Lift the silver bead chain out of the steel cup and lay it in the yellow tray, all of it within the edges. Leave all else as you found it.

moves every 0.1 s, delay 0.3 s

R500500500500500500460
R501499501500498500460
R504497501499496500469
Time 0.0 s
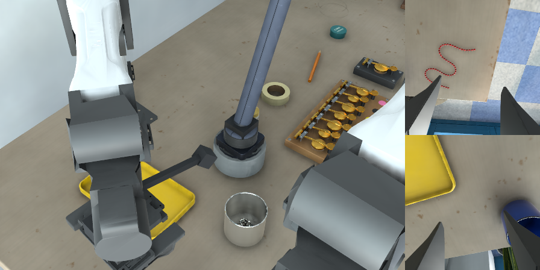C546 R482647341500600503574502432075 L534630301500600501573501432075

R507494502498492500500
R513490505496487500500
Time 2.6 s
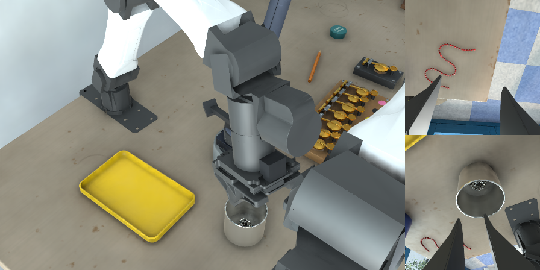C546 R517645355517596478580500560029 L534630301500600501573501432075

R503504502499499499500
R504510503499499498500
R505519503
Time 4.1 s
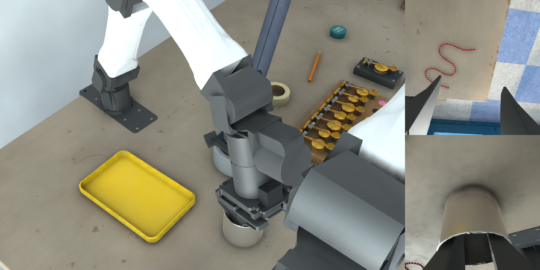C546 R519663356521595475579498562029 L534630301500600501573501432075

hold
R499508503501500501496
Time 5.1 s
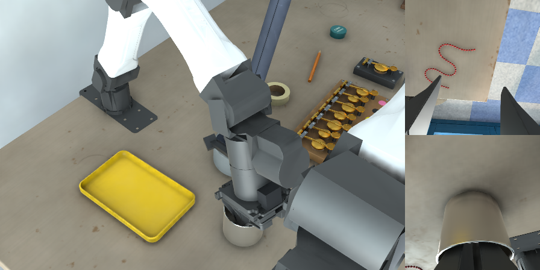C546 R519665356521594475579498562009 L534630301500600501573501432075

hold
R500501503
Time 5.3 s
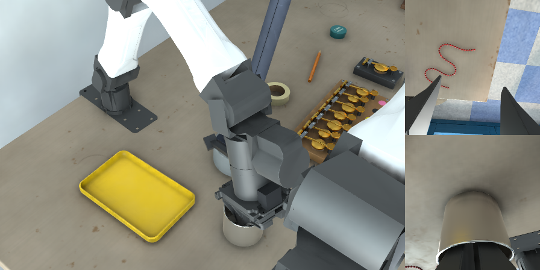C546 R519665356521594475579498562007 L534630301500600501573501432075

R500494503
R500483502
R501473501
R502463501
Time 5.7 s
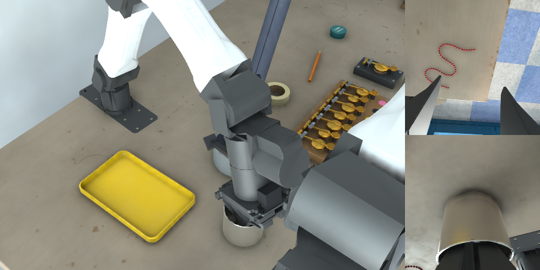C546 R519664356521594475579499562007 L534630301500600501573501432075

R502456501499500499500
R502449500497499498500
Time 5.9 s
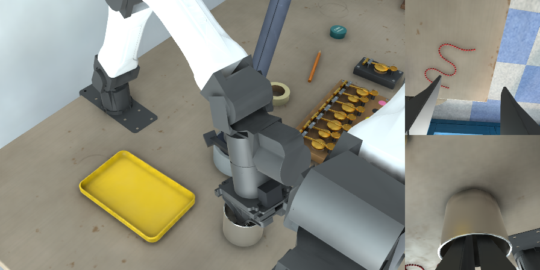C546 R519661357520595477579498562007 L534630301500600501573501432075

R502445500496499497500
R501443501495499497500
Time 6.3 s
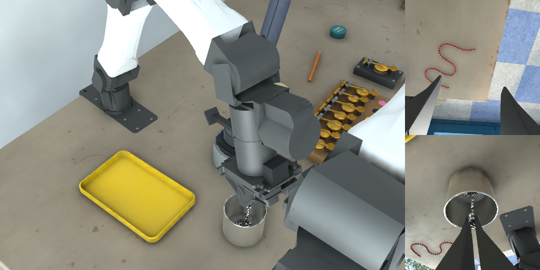C546 R519647356521595476579499562007 L534630301500600501573501432075

R499442502488499492500
R499441502486500490500
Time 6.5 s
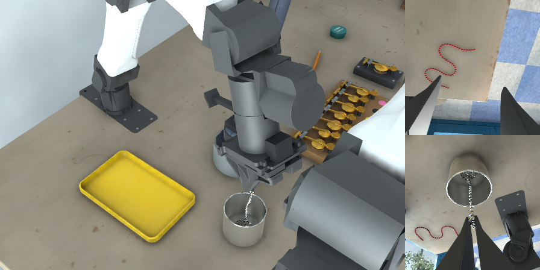C546 R519634356523593472578499563007 L534630301500600501573501432075

R499440502485500488500
R498440502485500488500
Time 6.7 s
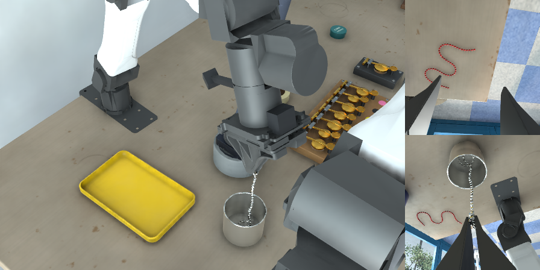C546 R519626356526591469577499563007 L534630301500600501573501432075

R499440502484499488500
R501440501484499487500
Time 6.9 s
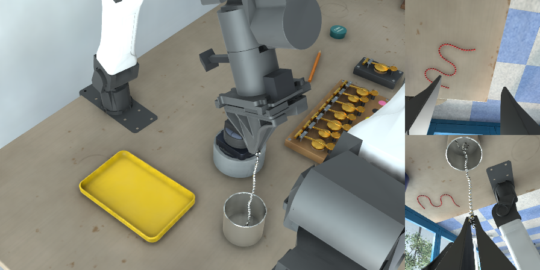C546 R519615356532586461577500563007 L534630301500600501573501432075

R500440502484499487500
R501442502484499488500
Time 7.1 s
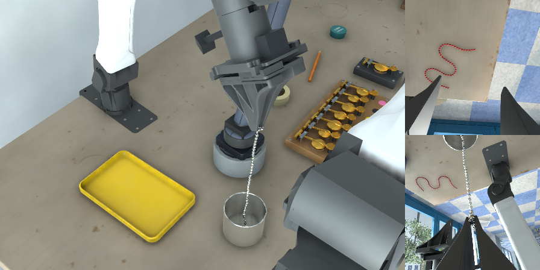C546 R519604356539579453578500563007 L534630301500600501573501432075

R500445503485500489500
R499455502488500490500
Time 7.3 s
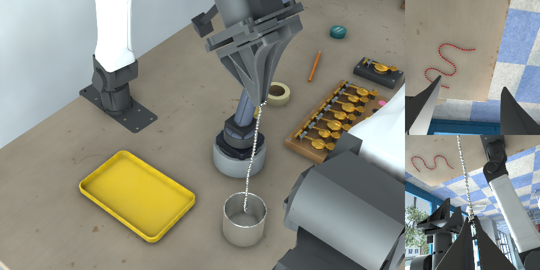C546 R518593356545571445578500563007 L534630301500600501573501432075

R499468502492500493500
R500482502495499496500
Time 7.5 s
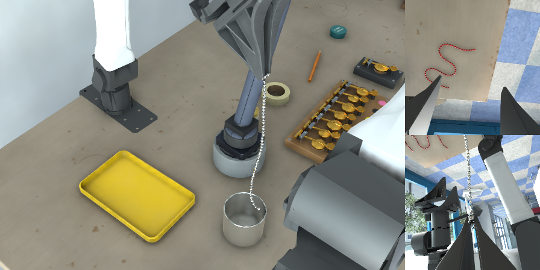C546 R519583356550561439577500564007 L534630301500600501573501432075

R500489501497500498500
R501495501
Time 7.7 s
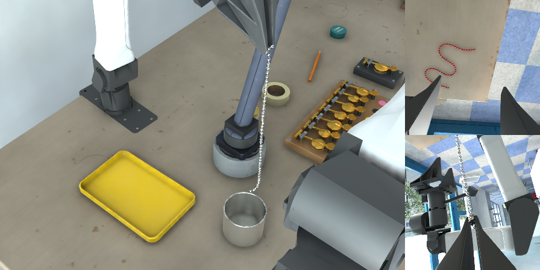C546 R518574356554553434578500563007 L534630301500600501573501432075

hold
hold
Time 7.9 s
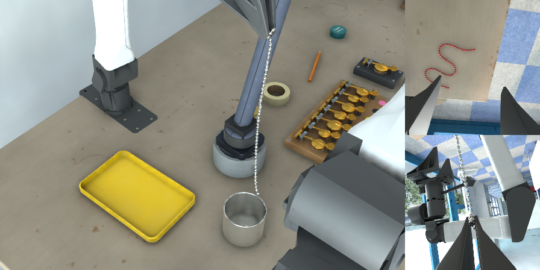C546 R518570357555549433577500564007 L534630301500600501573501432075

hold
hold
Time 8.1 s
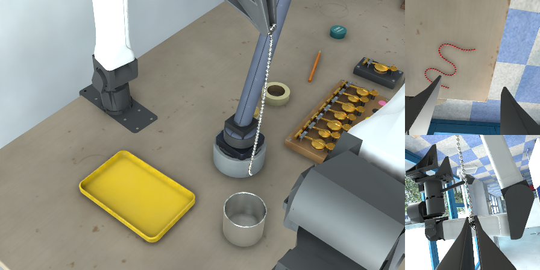C546 R518570357555549432577500563007 L534630301500600501573501432075

hold
hold
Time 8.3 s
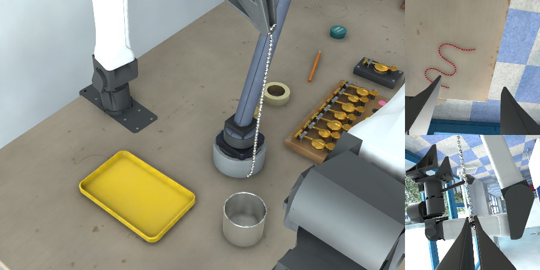C546 R518570357555549433577500563007 L534630301500600501573501432075

hold
hold
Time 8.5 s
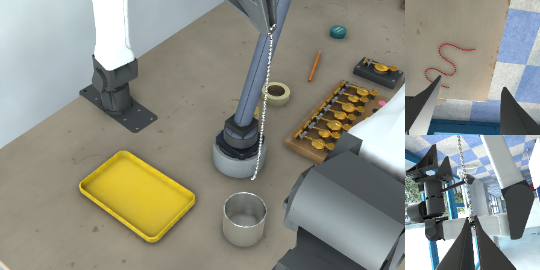C546 R518570357555549433577500563007 L534630301500600501573501432075

hold
hold
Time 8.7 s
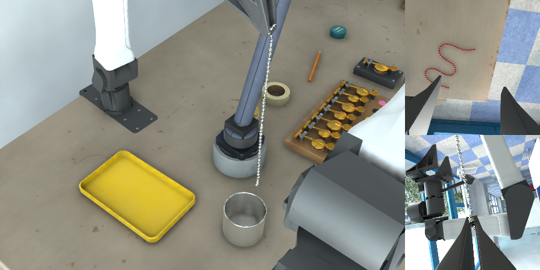C546 R518570357555549433577500563007 L534630301500600501573501432075

hold
hold
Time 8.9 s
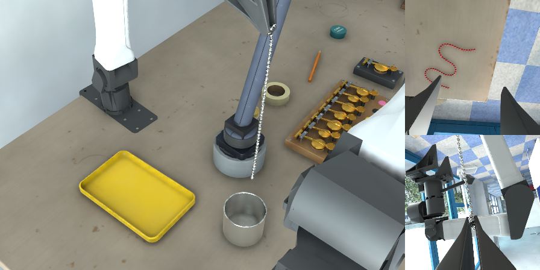C546 R518570357555549433577500563007 L534630301500600501573501432075

hold
hold
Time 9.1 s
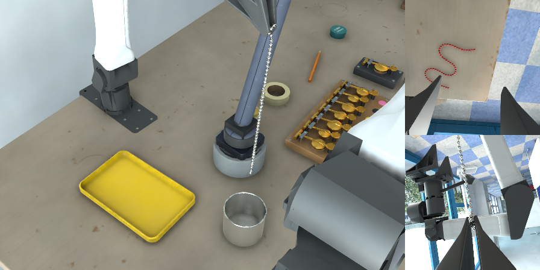C546 R518570357555549433577500563007 L534630301500600501573501432075

hold
hold
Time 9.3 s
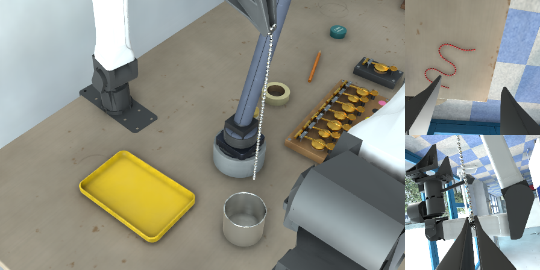C546 R518570357555549433577500563007 L534630301500600501573501432075

hold
hold
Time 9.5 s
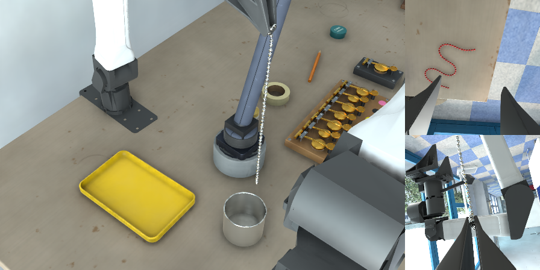C546 R518570357555549433577500563007 L534630301500600501573501432075

hold
hold
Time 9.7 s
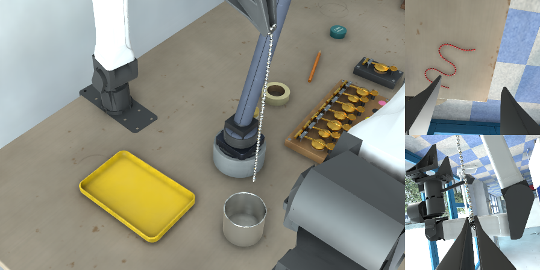C546 R518570357555549433577500563007 L534630301500600501573501432075

hold
hold
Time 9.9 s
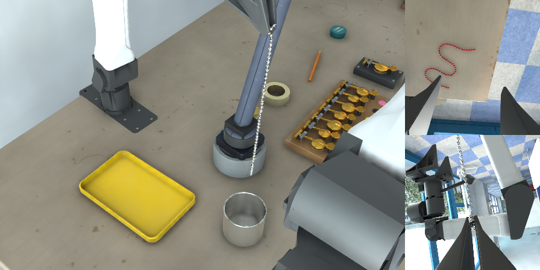C546 R518570357555549433577500563007 L534630301500600501573501432075

hold
hold
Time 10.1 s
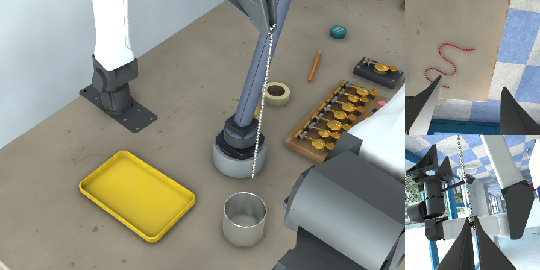C546 R518570357555549433577500563007 L534630301500600501573501432075

hold
hold
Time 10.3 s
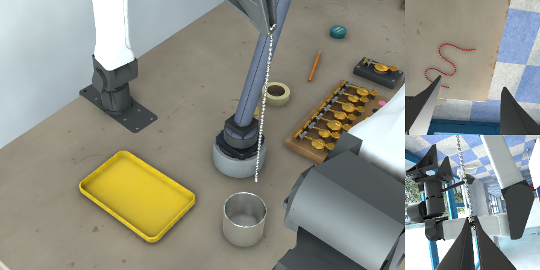C546 R518570357555549433577500563007 L534630301500600501573501432075

hold
hold
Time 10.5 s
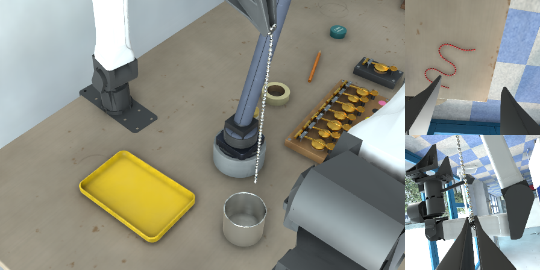C546 R518570357555549433577500563007 L534630301500600501573501432075

hold
hold
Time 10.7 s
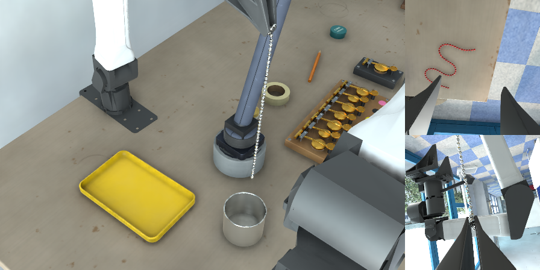C546 R518570357555549433577500563007 L534630301500600501573501432075

hold
hold
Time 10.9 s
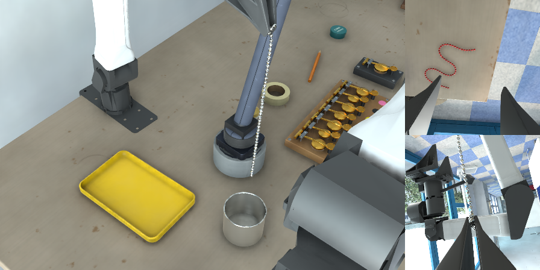C546 R518570357555549433577500563007 L534630301500600501573501432075

hold
hold
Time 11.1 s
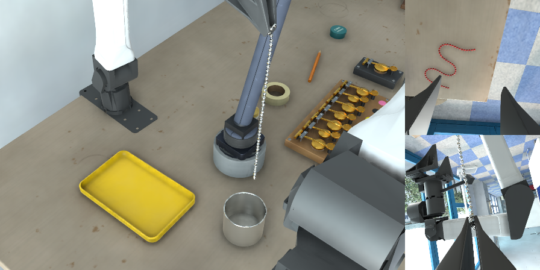C546 R518570357555549433577500563007 L534630301500600501573501432075

hold
hold
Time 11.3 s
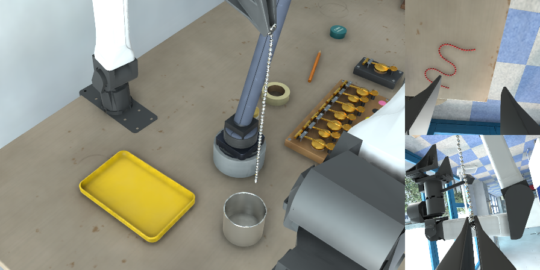C546 R518570357555549433577500563007 L534630301500600501573501432075

hold
hold
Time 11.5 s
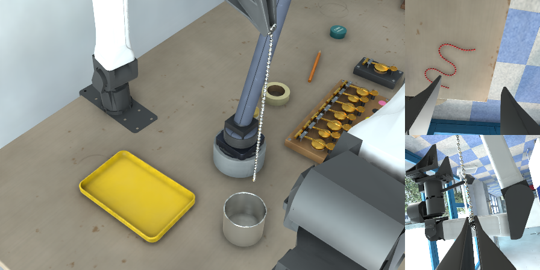C546 R518570357555549433577500563007 L534630301500600501573501432075

hold
hold
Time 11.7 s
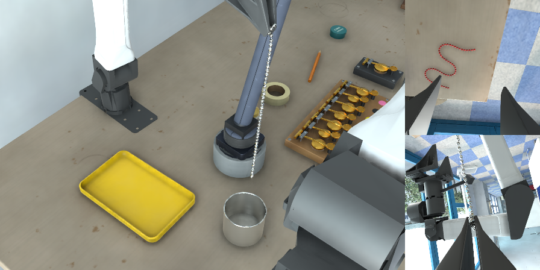C546 R518570357555549433577500563007 L534630301500600501573501432075

hold
hold
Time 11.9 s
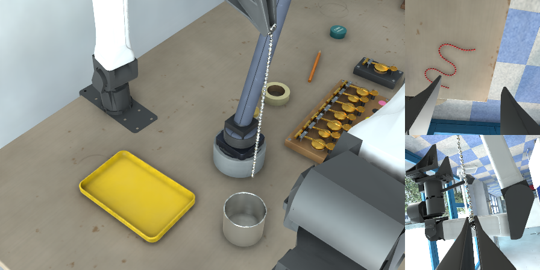C546 R518570357555549433577500563007 L534630301500600501573501432075

hold
hold
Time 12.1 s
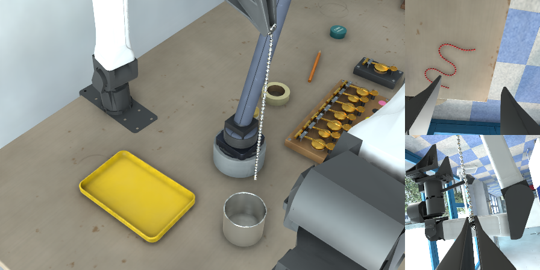C546 R518570357555549433577500563007 L534630301500600501573501432075

hold
R494497502500501500500
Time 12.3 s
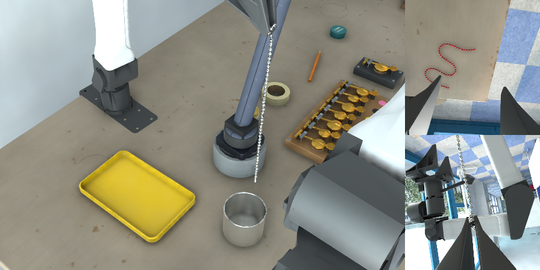C546 R518570357555549433577500563007 L534630301500600501573501432075

R486498505500503500500
R474498510501506500500
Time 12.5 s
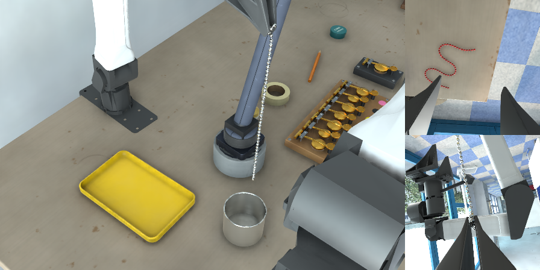C546 R518570357555549433577500563007 L534630301500600501573501432075

R462499513502509501500
R455499515502511501500
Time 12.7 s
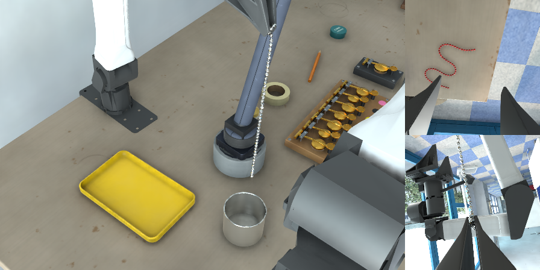C546 R518570357555549432577500563007 L534630301500600501573501432075

R453501516503511502500
R453502516504511502500
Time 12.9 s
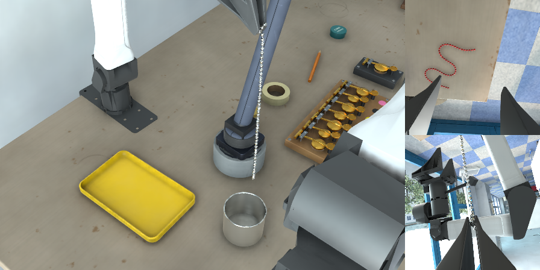C546 R512570359552550431580500559007 L534630301500600501573501432075

R453503515504511502500
R453505516505512502500
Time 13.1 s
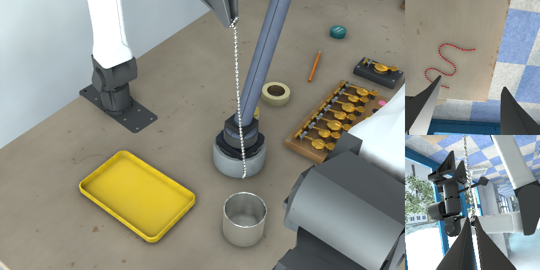C546 R505570361547551428584500555007 L534630301500600501573501432075

R458507515505510503500
R467515512508508504500
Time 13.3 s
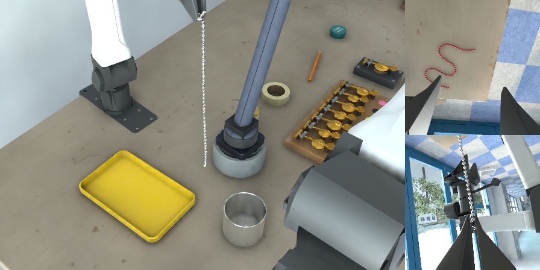C546 R494570365540554426588500547007 L534630301500600501573501432075

R477526509511505505500
R488538505515503505500
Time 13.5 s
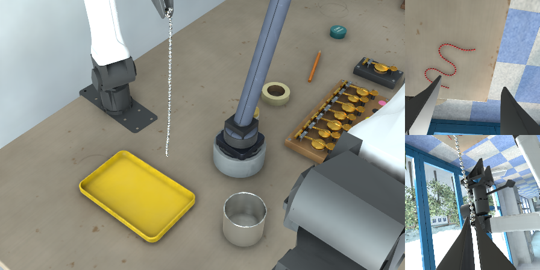C546 R487571367535556425591500542007 L534630301500600501573501432075

R496545503517501506500
R499548502518500506500
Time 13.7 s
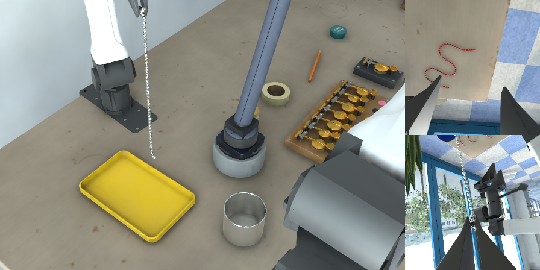C546 R480573369529560426593500537007 L534630301500600501573501432075

R499549502518500506500
R497550503518501506500
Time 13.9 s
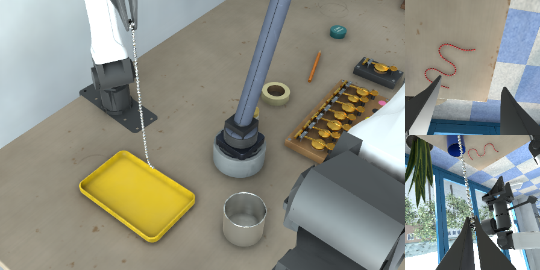C546 R477581370525568432594500535007 L534630301500600501573501432075

R494551504518502506500
R490551507517503505500
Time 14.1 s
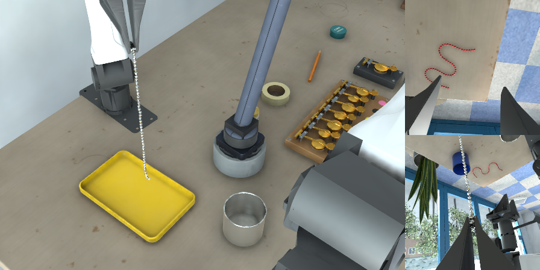C546 R477590370522577440594500535007 L534630301500600501573501432075

R487552511516504505500
R485553513514505504500
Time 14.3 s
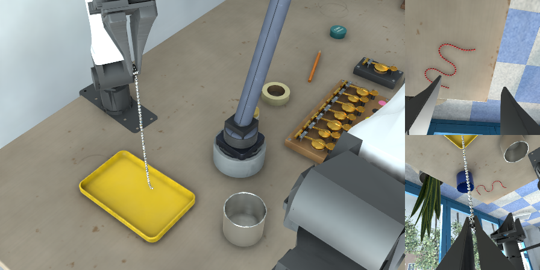C546 R477599371518584450594500534007 L534630301500600501573501432075

R486552512512505503500
R488552510509504503500
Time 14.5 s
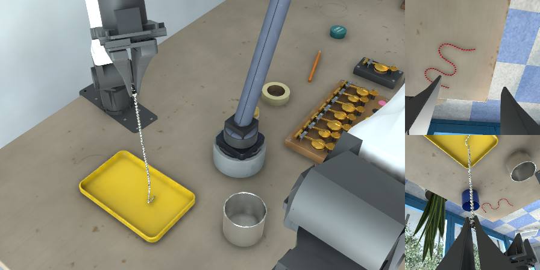C546 R475609372514590459595500533007 L534630301500600501573501432075

R491552507507503502500
R493553506505502501500
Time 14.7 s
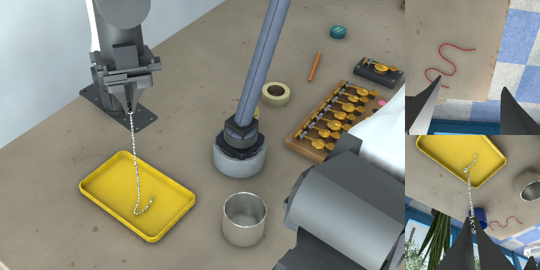C546 R472620374510595469596500530007 L534630301500600501573501432075

R494554505504502501500
R496550504503501501500
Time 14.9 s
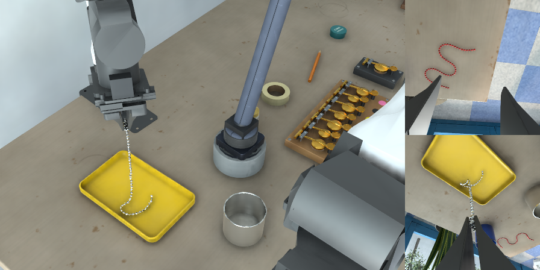C546 R470630376507597475596500527007 L534630301500600501573501432075

R497547503503501501500
R496540503503501501500
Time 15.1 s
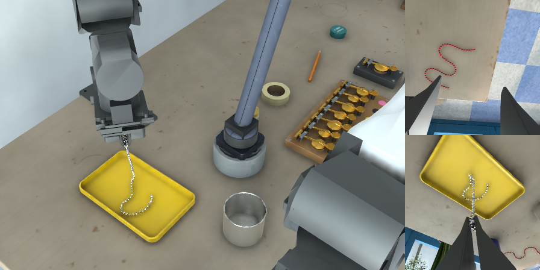C546 R468643378506598480597500525007 L534630301500600501573501432075

R497532503
R498523503
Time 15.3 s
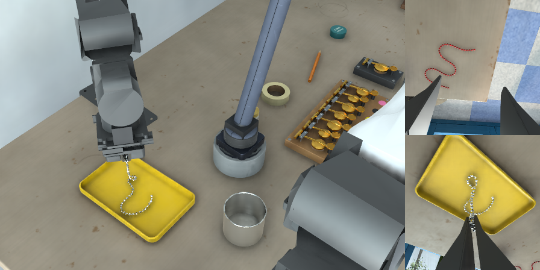C546 R468651378505598481597500525007 L534630301500600501573501432075

R498515502
R498508501
